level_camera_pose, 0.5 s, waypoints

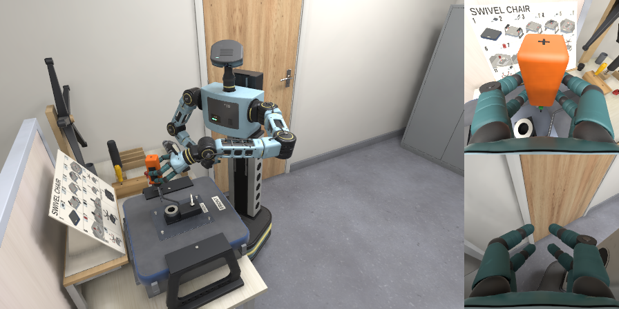R -143 981 1551, 10 43 90, 99 0 -11, 21, tips 18 -19 131, 19 18 131, -19 18 131, -19 -18 131. L -300 576 812, -91 42 -8, -10 -2 100, 35, tips 18 27 130, 19 -24 130, -19 -25 130, -19 26 131. Base. Camera 1635, -1 52 85, 100 2 0
R464745638510543590599500489021t500500500i500500500m500500500r500500500 L425644453409542492490498600035t500500500i500500500m500500500r500500500 B500500500

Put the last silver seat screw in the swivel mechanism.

Rr500499500 L417649450409540490489499599020t500472488i502539479m502541476r502461481
